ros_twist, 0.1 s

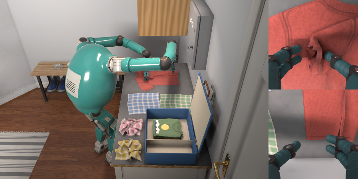R 510 -375 137, 6 -5 -100, 69 72 0, 50, tips 0 -34 145, 12 33 147, -12 33 147. L 402 -180 26, 0 1 -100, 74 67 1, 46, tips 0 32 145, 12 -31 146, -12 -31 146. Base. Camera -849 -1404 1187, 54 60 -59, 72 -69 -4

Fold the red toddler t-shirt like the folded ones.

right_twist: {linear: {x: 0.000, y: 0.000, z: 0.000}, angular: {x: 0.00, y: 0.00, z: 0.00}}
right_gripper: {position: 0.050}
right_thumb: {thumb_x: 0.000, thumb_y: 0.000, thumb_z: 0.000}
right_index: {index_x: 0.000, index_y: 0.000, index_z: 0.000}
right_middle: {middle_x: 0.000, middle_y: 0.000, middle_z: 0.000}
left_twist: {linear: {x: -0.004, y: 0.002, z: 0.002}, angular: {x: 0.00, y: 0.00, z: 0.00}}
left_gripper: {position: 0.046}
left_thumb: {thumb_x: 0.000, thumb_y: 0.000, thumb_z: 0.000}
left_index: {index_x: 0.000, index_y: 0.000, index_z: 0.000}
left_middle: {middle_x: 0.000, middle_y: 0.000, middle_z: 0.000}
cmd_vel: {linear: {x: 0.000, y: 0.000}, angular: {z: 0.00}}
